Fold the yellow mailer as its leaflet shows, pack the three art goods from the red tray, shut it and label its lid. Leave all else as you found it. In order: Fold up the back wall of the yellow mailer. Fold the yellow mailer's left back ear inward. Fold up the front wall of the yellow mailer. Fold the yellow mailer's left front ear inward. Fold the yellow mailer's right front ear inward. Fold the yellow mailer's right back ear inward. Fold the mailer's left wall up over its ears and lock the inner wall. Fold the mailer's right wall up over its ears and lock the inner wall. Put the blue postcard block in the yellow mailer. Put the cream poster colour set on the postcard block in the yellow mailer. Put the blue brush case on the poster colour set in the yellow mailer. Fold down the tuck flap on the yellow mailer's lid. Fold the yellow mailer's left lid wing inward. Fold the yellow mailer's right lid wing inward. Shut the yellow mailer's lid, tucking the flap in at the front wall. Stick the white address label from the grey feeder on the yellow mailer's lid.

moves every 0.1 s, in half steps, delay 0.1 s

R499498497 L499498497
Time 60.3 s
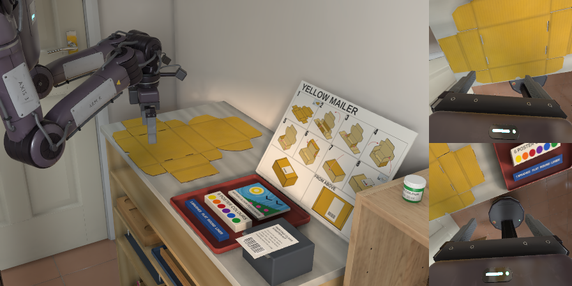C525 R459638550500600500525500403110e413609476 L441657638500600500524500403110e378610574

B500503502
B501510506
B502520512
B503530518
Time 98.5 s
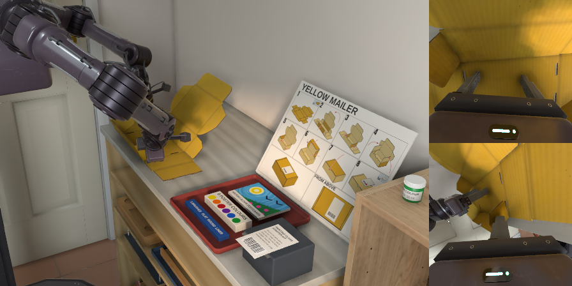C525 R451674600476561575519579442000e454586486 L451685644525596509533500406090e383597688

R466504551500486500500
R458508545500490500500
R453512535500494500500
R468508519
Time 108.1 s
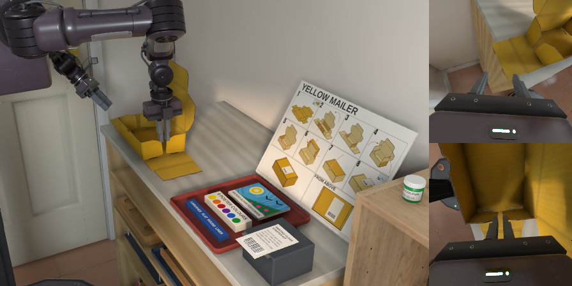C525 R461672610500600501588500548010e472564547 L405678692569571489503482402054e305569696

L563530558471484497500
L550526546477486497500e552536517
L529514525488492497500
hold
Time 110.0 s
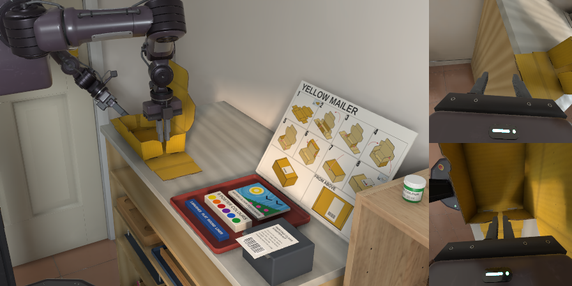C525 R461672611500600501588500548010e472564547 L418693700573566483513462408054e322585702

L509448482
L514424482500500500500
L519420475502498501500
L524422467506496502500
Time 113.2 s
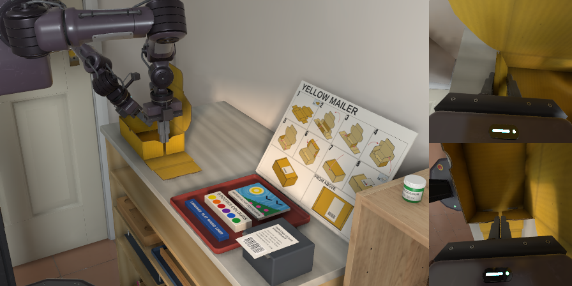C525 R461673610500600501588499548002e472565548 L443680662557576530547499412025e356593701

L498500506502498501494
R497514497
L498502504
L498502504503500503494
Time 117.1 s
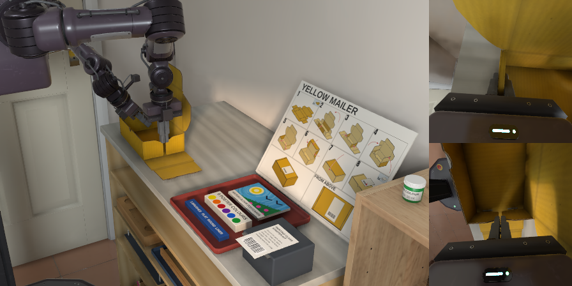C525 R461673611501600501588499547002e472565548 L442682664557577531547500412009e357593700

R505456483503492497500 L504508495
R510454470506484490516e503458456
R512470466511474485500 Le512498498
R512488466512466481528
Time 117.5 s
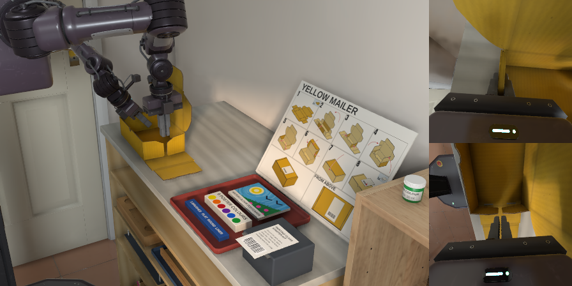C525 R463665607504600503585495553004e472559542 L442682663556577530547501412009e357594701

R514496465515464480500
R516498461515464480511
R517500459515464480500e495516407
R517500457515462480511e488540391
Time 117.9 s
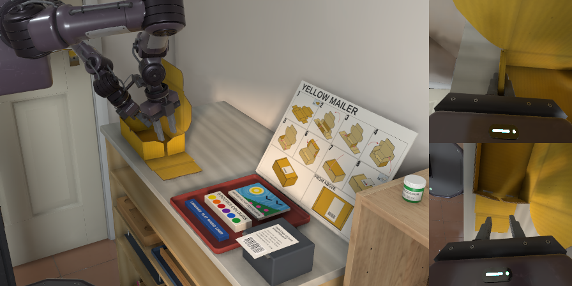C525 R466663599516597516566477572043e472556528 L443682663556577530547500412009e357593701

R520504456513462479500e478548385
R523510460513464479500e465540391
R521514465506462479500e463538411
R518516471501460477500e465534432
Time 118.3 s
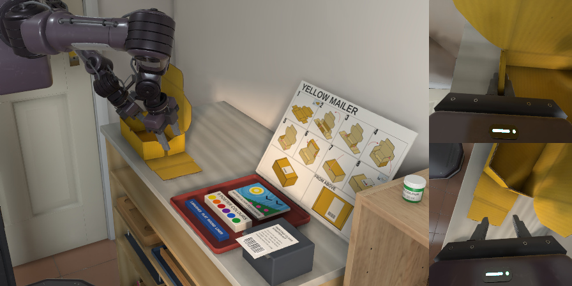C525 R471665589525591533536460584054e465567499 L443682663556577530547501412009e357593701

R520518473498460478500e467528443
R520522473498460478500e467520454
R521524474498460478500e468520457
R524526473498460478500e468520461
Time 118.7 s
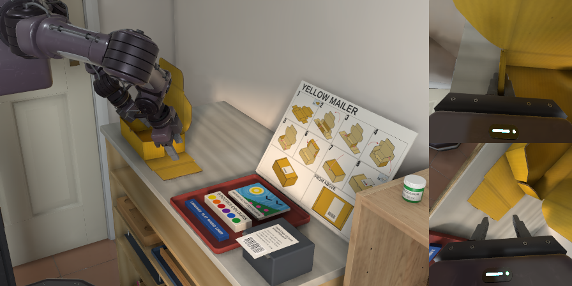C525 R475669583529587540502458591054e457572487 L443682663556577530547500412009e357593700

R522526472498460478500e471516466
R522526472499462476500e473514472
R522526472499462476500
R522526472496460477500
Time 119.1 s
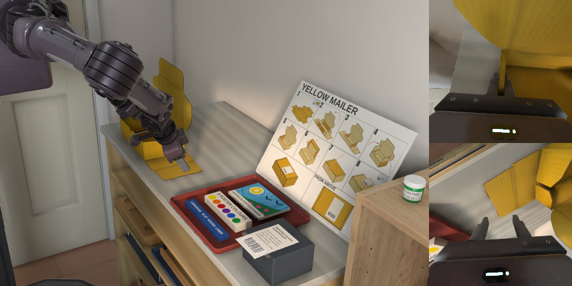C525 R480675577531582548468462587054e451575480 L443682663556578530547501412009e357593700

R522526472496460477500
R519524475498464480500
R512514486499478487500
R502504494500492496500
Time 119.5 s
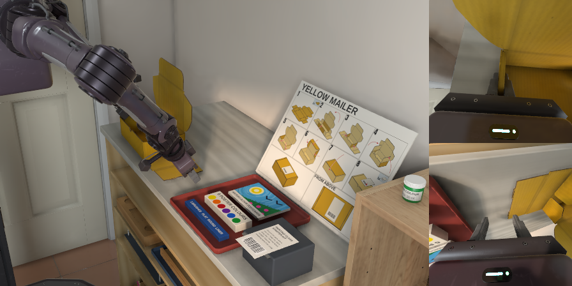C525 R485680572529579554442470576054e449575479 L443682663555578530547501412009e357593700

hold
hold
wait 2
R498498504
R498500506
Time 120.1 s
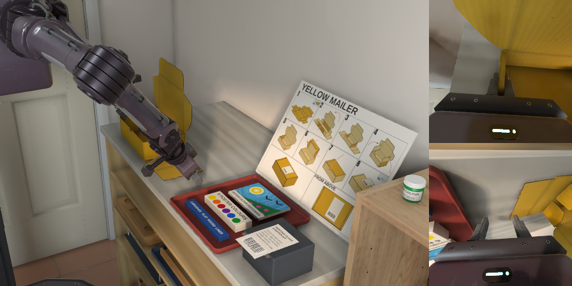C525 R485681571529579555439471574054e449575479 L443682663555578530547501412009e357593700

R498500504
hold
hold
R500498500 L498504499498498495500
L498502499494498493500
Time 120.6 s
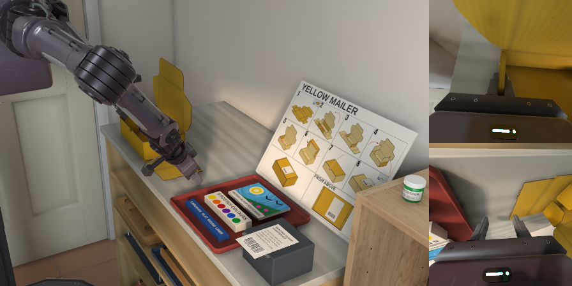C525 R485681571529579555439471574054e450575479 L443682663556578530547501412009e357593700

R500498500500502500500 L498502499489500489500
L498500499486500488500
L497500501486500488500
R497500503 L498500499486500488500
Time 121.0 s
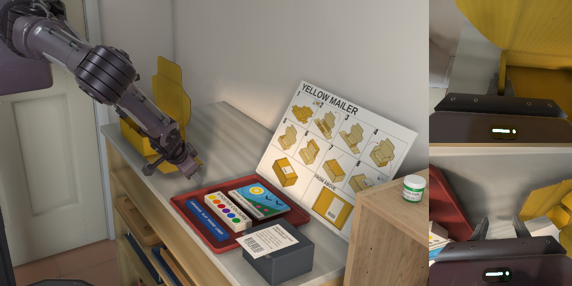C525 R486681571529579554440471574054e449575479 L443682663559577524548491412009e354591702

R492500514 L498502499490500492500
R486502524
R481502531
R482502529
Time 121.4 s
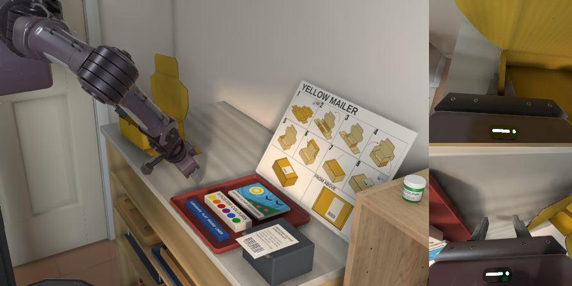C525 R485681574529579554440471574054e451576480 L442682664562576519547483413009e351590702

R485500520 L501500498505500498500
R489494515 L503500493507500499500
R490468520 L505502489508500501500e526506495
R489440526498500499500 L505502489510502502500e529506492
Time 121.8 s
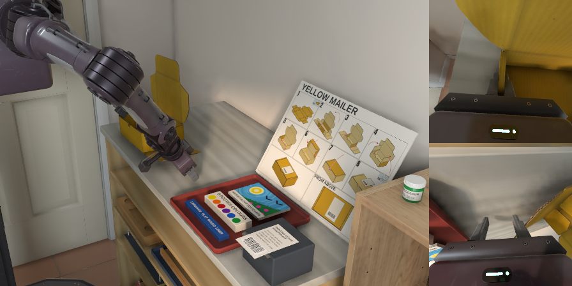C525 R483681577529579554440471575053e453577482 L442682664560577523548489413009e352591702

R487430536495502496500 L505504489512502503500e530510491
R483436547491506494500e518496518 L501506492514502503500
R477444556487510495500 L501510492
R476450559483512493500 L500512494
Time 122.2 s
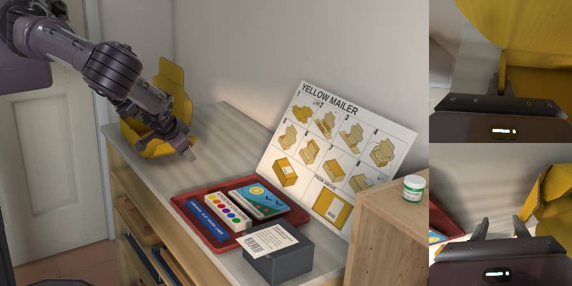C525 R479667586533580550442476577054e455574485 L443682664556577530548500412009e357593701

R476454564479514489500 L500512496502500496500
R476460564477516486500
R477470562481514488500
R478482558487512490500
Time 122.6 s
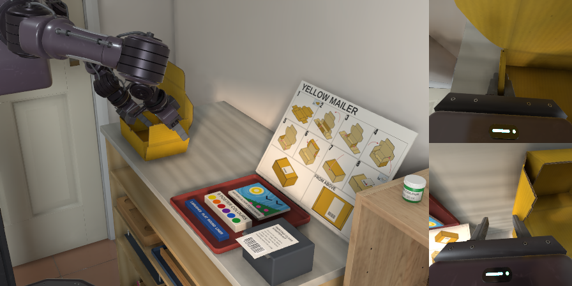C525 R475659598542583536448490585054e467574504 L443682664556577531548501412009e357593700

R479494552491508494500e522502621
R476506548493506497500e511504606 Le510502497
R478520543
R480532539
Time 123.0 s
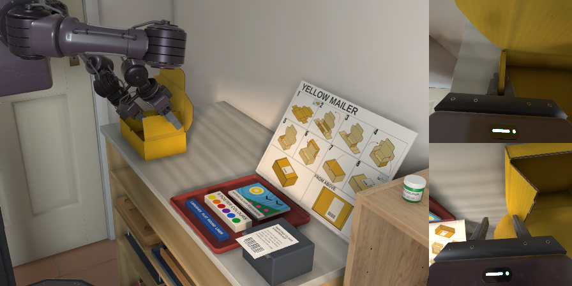C525 R470657609548584526453499588054e473575530 L443682664556577531548500412009e357594701

R484544528
R491550518
R494554509
R497558503500500500494
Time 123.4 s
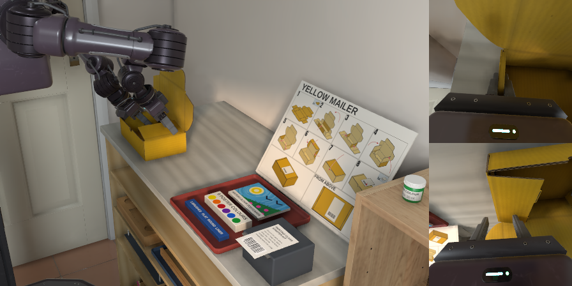C525 R467666616548584526453500588054e472581540 L443682664555577531548500412009e357593700

R498558499
R500552496
R505534489
R508514481
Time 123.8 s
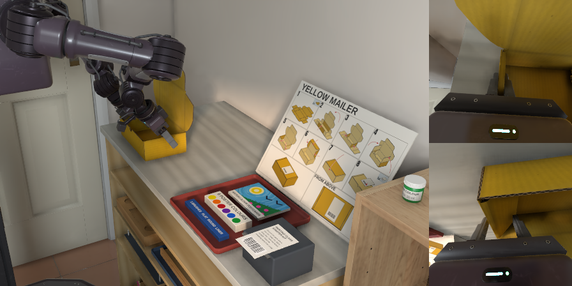C525 R466678617548584526453500589054e471586540 L443682664556577531548500412009e357593700

R506502485500500500494
hold
R503498497500500500494 L500512496
hold
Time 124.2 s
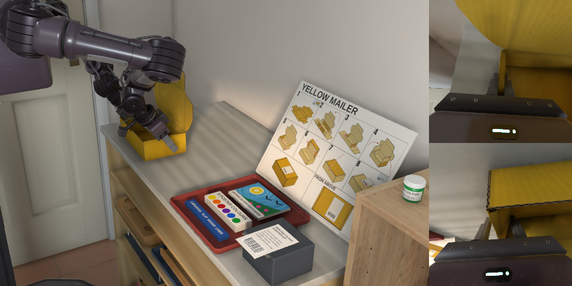C525 R467680615548584526453499588037e471586538 L443682663556577530548500412009e357593700

R502500496498500499494
hold
R504500495498500499494
hold
